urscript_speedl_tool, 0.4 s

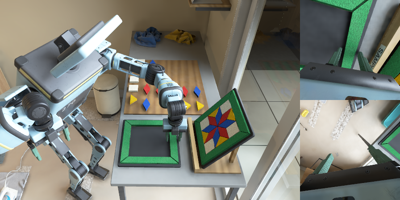R -358 737 561, 0 100 0, 67 0 74, 110. L 119 956 780, 0 100 0, 100 0 -1, 50. Base. Camera 988, 0 67 74, 100 0 0

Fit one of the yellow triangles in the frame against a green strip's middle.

speedl(in_tool([0.000, 0.000, 0.000, 0.00, 0.00, 0.00]), a=5) # right
rq_move(0) # right
speedl(in_tool([0.080, -0.008, -0.052, 0.02, 0.00, 0.00]), a=5) # left
rq_move(130) # left
set_base([0.000, 0.000, 0.000])
